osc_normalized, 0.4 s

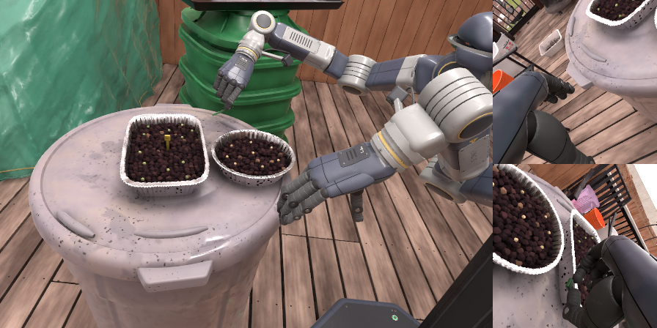R 577 -318 912, 33 16 -93, 11 97 20, 1, tips 17 34 106, 19 57 108, 7 44 67, -10 41 60, -21 40 54. L 390 86 962, 0 0 -100, -100 0 0, 96, tips 15 12 123, 21 -106 124, 4 -106 125, -13 -107 122, -28 -104 102. Camera 529 478 1327, -2 -81 -59, -99 -5 11

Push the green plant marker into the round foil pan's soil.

[-0.098, 0.150, 0.046, 0.124, 0.383, -0.225, 1.00, 0.000, 0.000, 0.000, 0.000, 0.000, 0.000, 0.000, 0.000, 0.000, 0.000, 0.000, 0.000, 0.000, 0.000, 0.000, 0.000, 0.000, 0.000, 0.000, 0.000, 0.000, -1.00, 0.000, 0.000, 0.000, 0.000, 0.000, 0.000, 0.000, 0.000, 0.000, 0.000, 0.000, 0.000, 0.000, 0.000, 0.000]
